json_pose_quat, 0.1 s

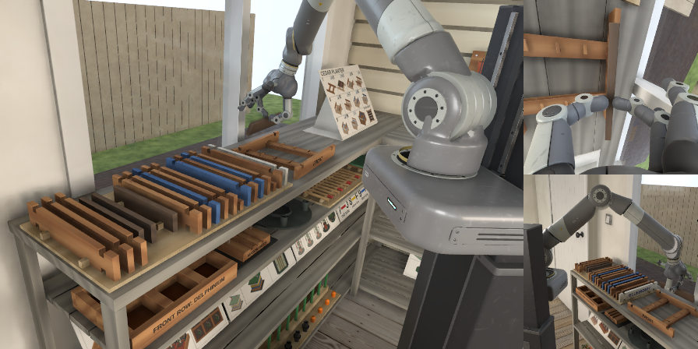R 306 -651 127, 28 -19 -94, 78 -53 34, 6, tips 0 -16 158, 30 94 176, 0 13 160, -30 95 176. Base. Camera 434 618 448, -9 -92 -39, -100 7 6
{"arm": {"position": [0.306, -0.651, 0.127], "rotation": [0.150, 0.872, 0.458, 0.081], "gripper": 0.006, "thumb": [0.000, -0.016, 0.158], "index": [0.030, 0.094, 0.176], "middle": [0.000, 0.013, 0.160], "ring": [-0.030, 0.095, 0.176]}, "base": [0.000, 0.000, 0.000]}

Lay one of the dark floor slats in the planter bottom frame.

{"arm": {"position": [0.307, -0.651, 0.120], "rotation": [0.152, 0.872, 0.459, 0.080], "gripper": 0.000, "thumb": [0.000, -0.010, 0.155], "middle": [0.000, 0.004, 0.155], "ring": [-0.030, 0.094, 0.176]}}
